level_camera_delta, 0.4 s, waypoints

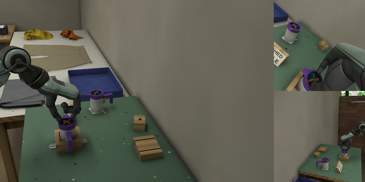R -218 476 719, 2 100 1, 90 -2 44, 14, tips 20 32 148, 21 79 149, 8 52 89, -13 48 79. Base. Camera 597, 2 45 89, 100 -5 0

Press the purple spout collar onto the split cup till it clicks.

R500510500500499500508t500495501i498506501m500500502r500500501 B500500500
